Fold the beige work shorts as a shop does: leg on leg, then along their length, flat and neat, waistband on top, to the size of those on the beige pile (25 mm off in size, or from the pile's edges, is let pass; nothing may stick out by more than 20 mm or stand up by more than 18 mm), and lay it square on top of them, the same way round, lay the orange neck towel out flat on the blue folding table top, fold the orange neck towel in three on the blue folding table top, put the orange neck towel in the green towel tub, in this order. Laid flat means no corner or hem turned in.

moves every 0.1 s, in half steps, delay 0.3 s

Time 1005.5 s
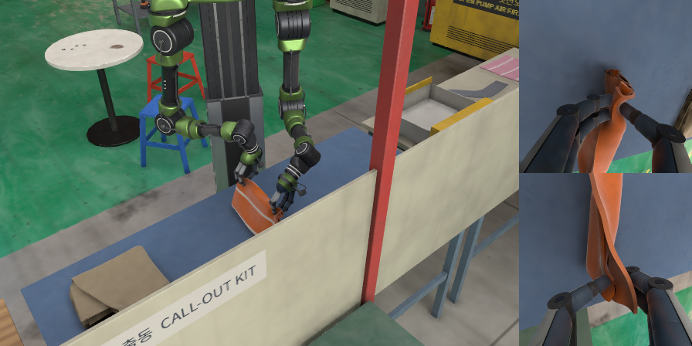C537 R475805649472594480425465444002t500499641i512516645m488518645e403757691 L509806604472594480430466437006t500526644i512503643m488503644e525758712

R498460461486486516500 L519460478486486516500
R502462454484484517500 L526464474484482519500
R507466448484480517500 L534466472484480519500
R510468439482478519500 L541468468482476517500
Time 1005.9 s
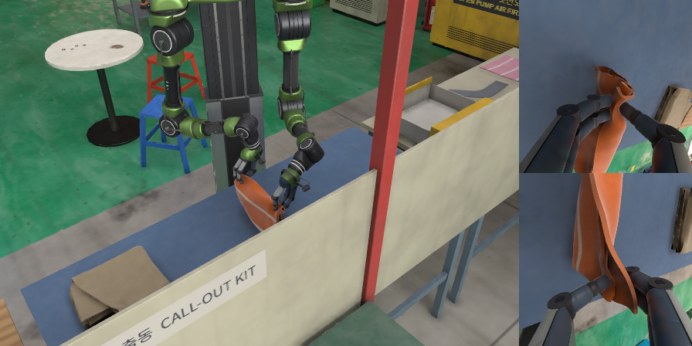C537 R474798642465589471432455442001t500499640i512516645m488518645e407758689 L511798600466589471438455436006t500526644i512503643m488503644e525758712

R513468434482476517500i500477490 L545468467482476517500
R514470428482474517500 L549470466481474515500
R515472425481472515500 L551470465481472515500
R516472423481472515500 L553472467481470514500
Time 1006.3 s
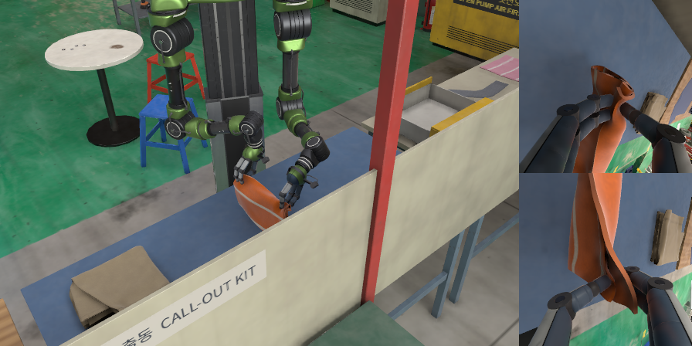C537 R476793633461583459444444440001t500499640i512516645m488518645e414759685 L516793594461583459450444434006t500526644i512503643m488503644e524758712

R518472422481472514500 L551472467481470514500
R521472424482472511500 L550472470482470511500
R521474426484470509500 L548472472484470509500
R521474426486470508500t500521486 L548472472486470508500
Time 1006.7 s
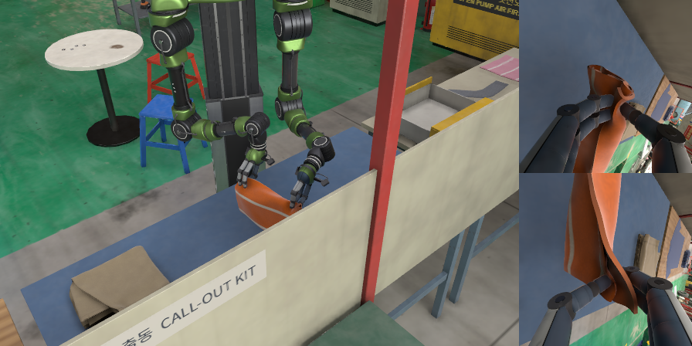C537 R478788620462575445458433438001t500499640i512516645m488518645e420759681 L525789588462575445465434434006t500526644i512504643m488503644e523758712

R521474426486470508500 L547474475485470506500
R523474423485472506500 L545474475485470506500
R523474423487472506500 L545474475485470506500
R525476423486470504500 L543474476486470504500
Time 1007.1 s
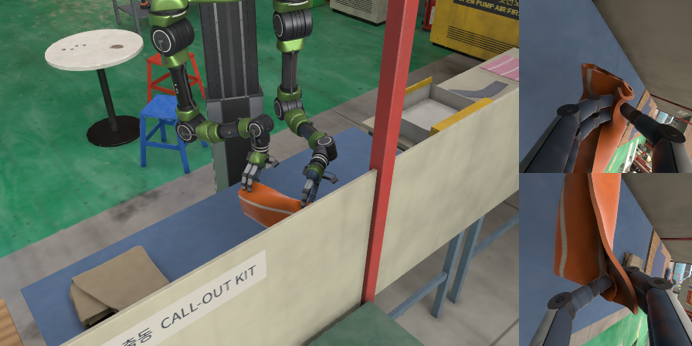C537 R482784607468568434471427438000t500499640i512516645m488518645e425758678 L533784583469568434479427435006t500526644i512504643m488503644e523758712

R525476425488470503500 L542476478488470503500
R524478427488472503500 L538478479488472503500
R523478432490474503500 L536478482490472503500
R521482438492476502500 L533480483490474503500
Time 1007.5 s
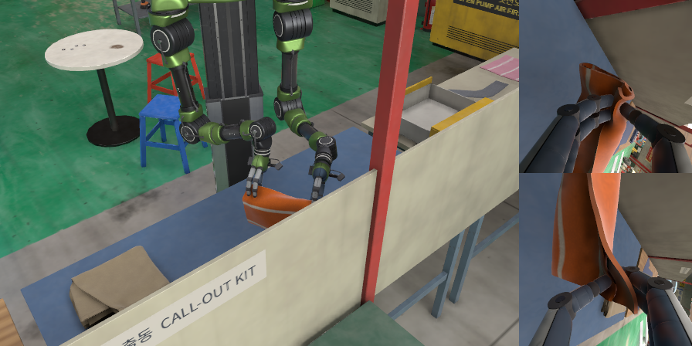C537 R487780595478562425483422440000t500500640i512516645m488518645e429758675 L540780579479563425491422438005t500526644i512504643m488503643e522758712

R520484445494478500500 L529482484492476500500
R518486452494480500500 L524486487494480500500
R518486458494482500500 L520488490496482499500
R513488465496486499500 L517490493496486501500
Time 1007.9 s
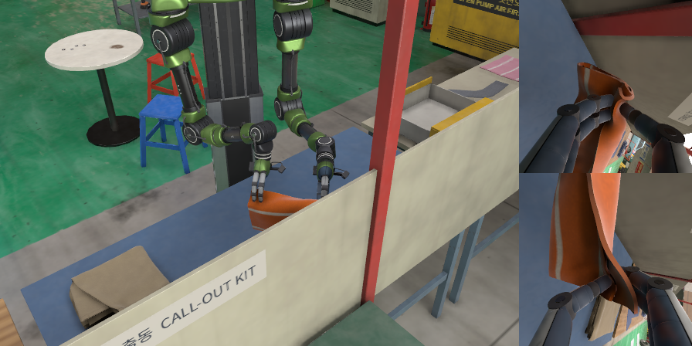C537 R491778584488559420492419442000t500500640i512516645m488518645e433757671 L546777576489559420500419441005t500526644i512504643m488503643e523758712

R511492472498488501500 L513490494496488501500
R505494482498492501500
hold
R499498498 L500496500
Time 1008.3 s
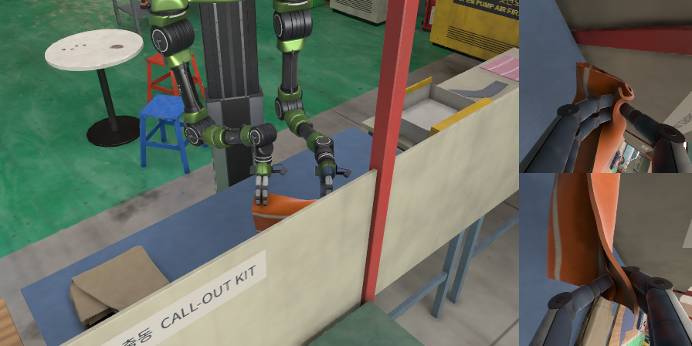C537 R494776577495557418496418443000t500500640i512516645m488518645e435756668 L550776574495557418505418443005t500526644i512504643m488503643e523758712

hold
hold
hold
hold
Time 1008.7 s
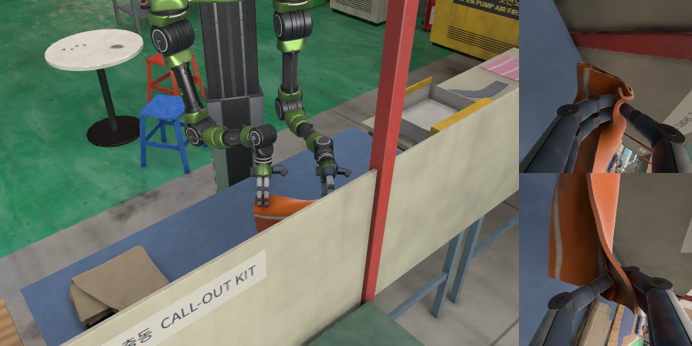C537 R494775576496557418498418444000t500500640i512516645m488518645e435756667 L550775574497557418506418443005t500526644i512504643m488503643e523758712

hold
hold
hold
hold
hold
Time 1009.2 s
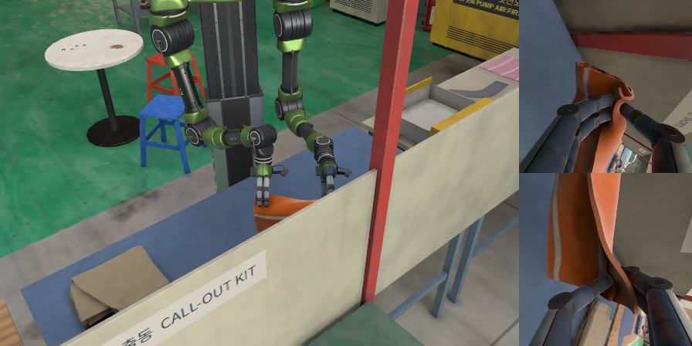C537 R495775576496557418498418444000t500500640i512516645m488518645e435756667 L550775574497557418506418443005t500526644i512504643m488503643e523758712

B500501501
B500501502
B500502504
B499503505
B499504507
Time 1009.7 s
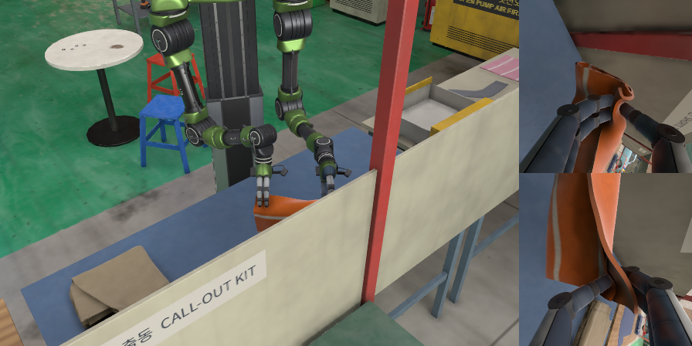C537 R495775576497557418498418443000t500500640i512516645m488518645e435756667 L551775574497557418506418443005t500526644i512504643m488503643e524758712

B499504508
B499505509
B499506510
B499507512
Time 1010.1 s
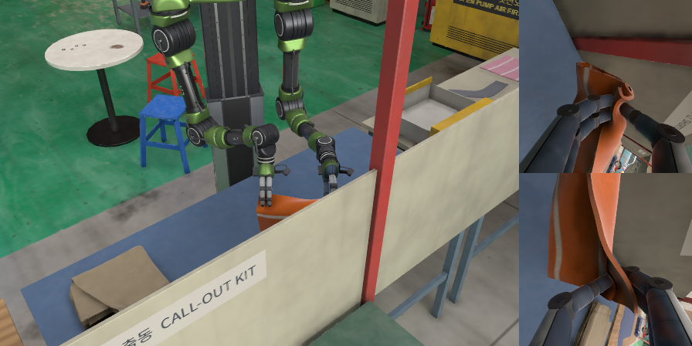C537 R498775577498557418499418443000t500500640i512516645m488518645e438756667 L554775576498557418507418443005t500526644i512504643m488503643e525758714

B499507513
B499508514
B499508515
B498509517
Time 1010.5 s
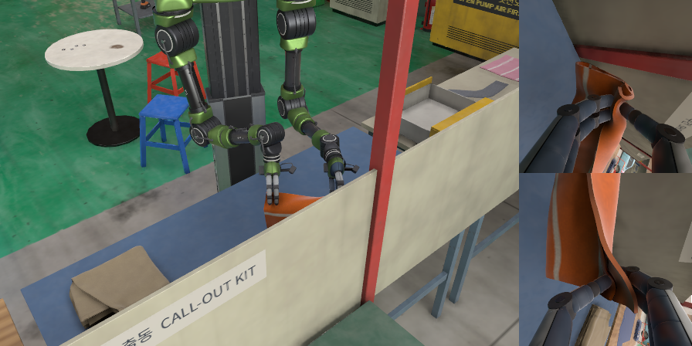C537 R505776579501557418501418443000t500500640i512516645m488518645e442756667 L561775579501557418509418444005t500526644i512504643m488503643e527758716

B498510518
B498511519
B498511519
B498511520
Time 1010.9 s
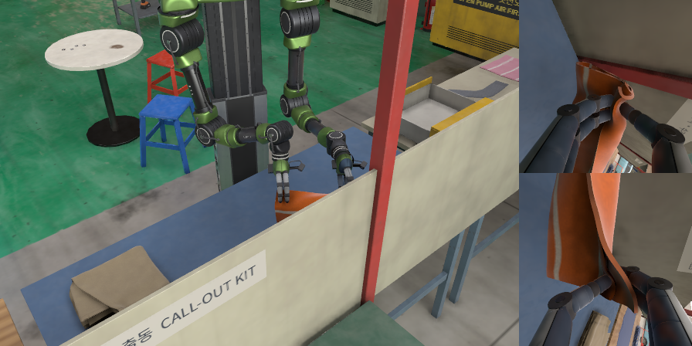C537 R515776582504557418503418444000t500500640i512516645m488518645e448756667 L570775585505557418511418444005t500526644i512504643m488503643e531758720

B498512522
B498512523
B498512523
B498513523
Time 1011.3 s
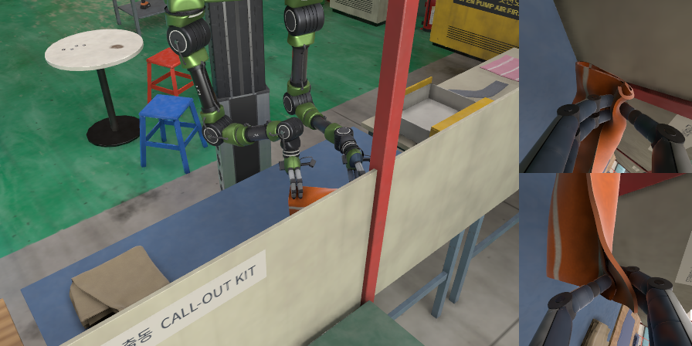C537 R526775587509557418506418444000t500500640i512516645m488518645e455756668 L582775593509556418514418445005t500526644i512504643m488503644e535758726

B497514524
B497514524
B497513525
B498514525
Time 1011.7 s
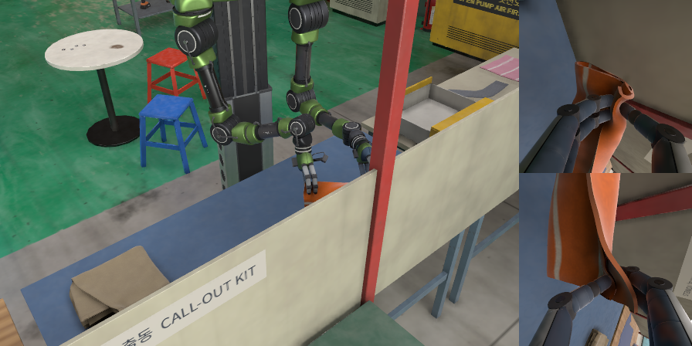C537 R540776592515557419510418444000t500500640i512516645m488518645e463756669 L595775602515556419518418446005t500525644i512504643m488503644e539758732

B498514526
B498514526
B497514526
B497514525
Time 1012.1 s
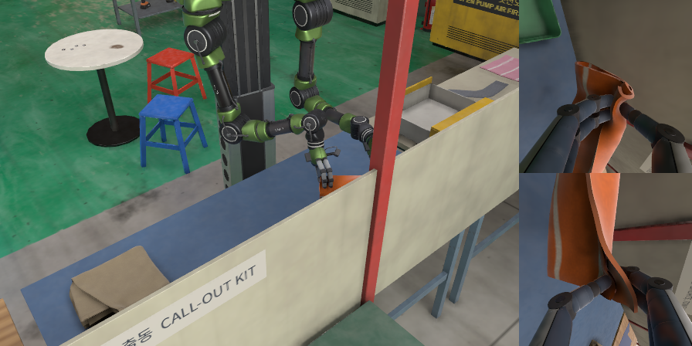C537 R554775600521556420514417445000t500500640i512516645m488518645e472756671 L608775614521556420522418448005t500525644i512504643m488503644e543758739

B497514525
B498514526
B498514526
B497514525
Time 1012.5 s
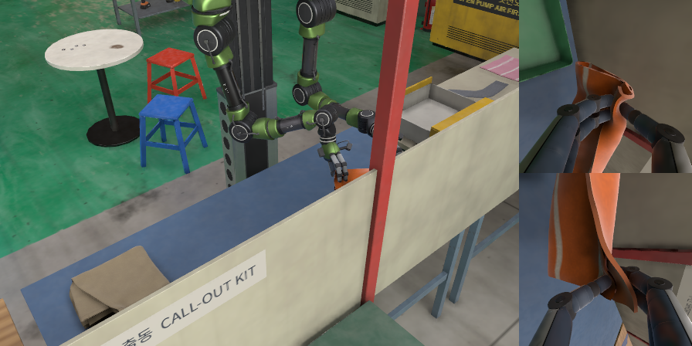C537 R566776608526557422518418446000t500500640i512516645m488518645e478756673 L619776625526557422525418449005t500525644i512504643m488503644e545758745

B497514524
B498514524
B498513524
B497513523
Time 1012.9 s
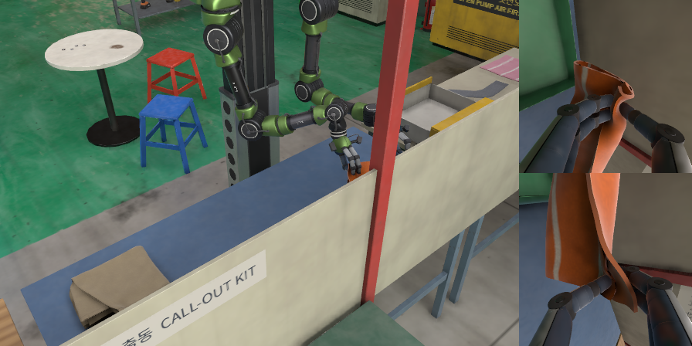C537 R581776619532557424522418448000t500500640i512516645m488518645e489756676 L632776641532557424530418451005t500525644i512504643m488503644e549758755

B498512522
B498512522
B498511521
B498511520
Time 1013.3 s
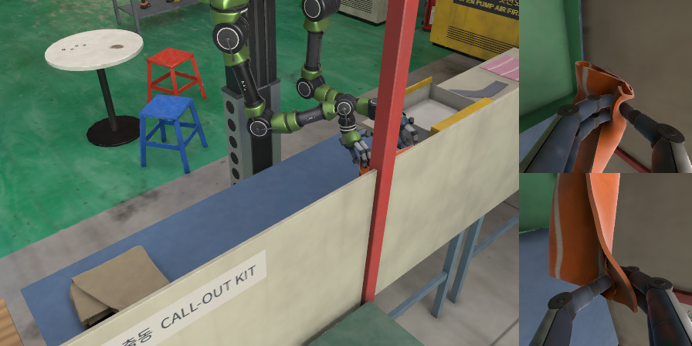C537 R591776628537557426525418449000t500500640i512516645m488518645e495756679 L641776653537556426533418453005t500525644i512504643m488503644e550758760

B498510519
B498510518
B498510517
B499509516
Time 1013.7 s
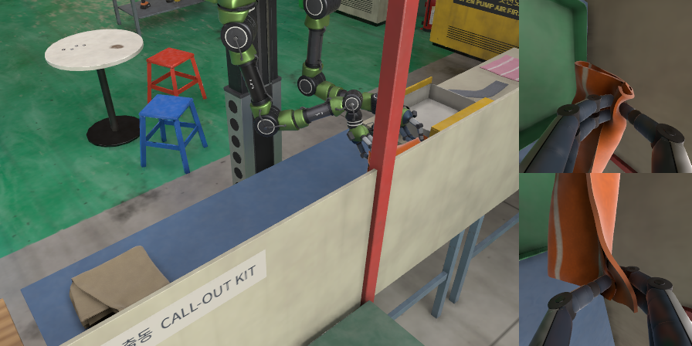C537 R600776637541557429528417451000t500500640i512516645m488518645e501756682 L649775665541556429535418455004t500525644i512504643m488503644e552758767

B499508515
B499507513
B499507512
B499506511
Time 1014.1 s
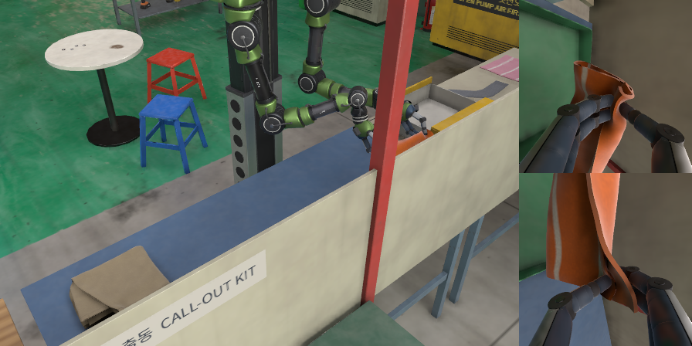C537 R609775646545556431531417453000t500500640i512516645m488518645e508756686 L655775677545556431538418458004t500525644i512504643m488503643e553758774

B499505510
B499505508
B499504507
B499503505
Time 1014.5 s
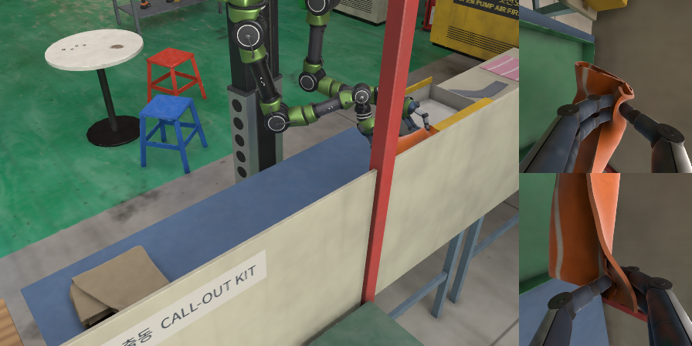C537 R613776651547557432533418454000t500500640i512516645m488518645e510756688 L659775683548556433539418459004t500525644i512504643m488503643e553758777

B500502504
hold
B500501501
hold
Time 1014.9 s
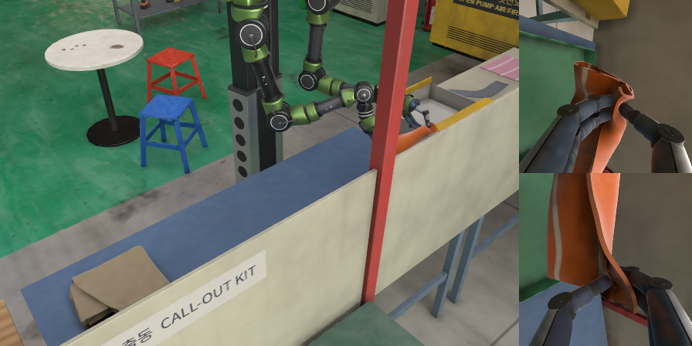C537 R616775655549556433534417455000t500500640i512516645m488518645e513756689 L661775688549556434540418460004t500525644i512504643m488503643e554758779

hold
hold
hold
hold
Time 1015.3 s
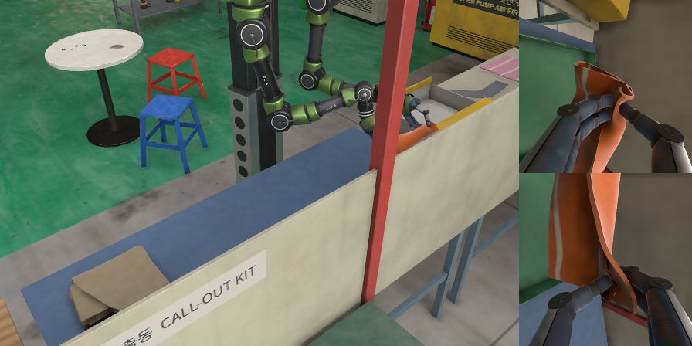C537 R617776656549557434534418455000t500500640i512516645m488518645e513756690 L661776689549557434540418460004t500525644i512504643m488503643e554758779

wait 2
R500498494 L501498496
R505498488500498500500 L504498491
R511498480 L508498485501500502500
R516500475502496501500 L513500480
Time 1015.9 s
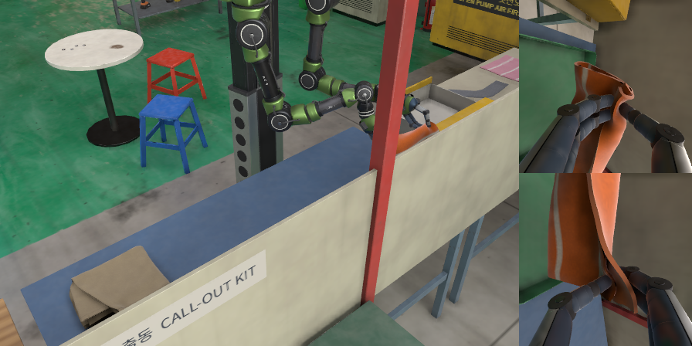C537 R617776656549557434534418455000t500500640i512516645m488518645e513756690 L661775689549556434540418460004t500525644i512504643m488503644e554758779

R518502468502496501500 L516500475503500503500
R521502463503496503500 L517502471
R524504460505494503500 L518502468503498503500
R527504455505494503500 L520506466503498503500
